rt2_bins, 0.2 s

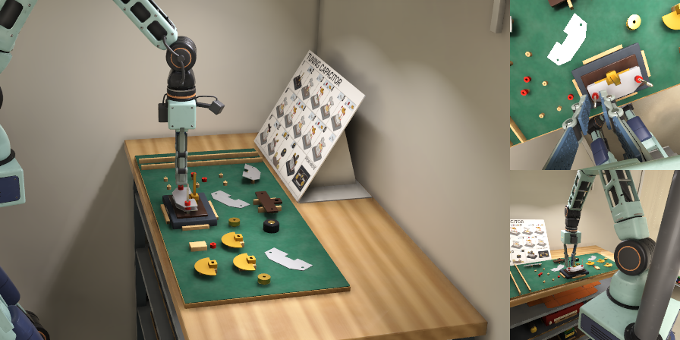R 452 -116 95, 0 0 -100, -35 -94 0, 21. Base. Camera -244 -1776 851, 44 81 -38, 89 -46 3

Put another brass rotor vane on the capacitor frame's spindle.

0 128 127 153 128 128 129 216 128 128 128
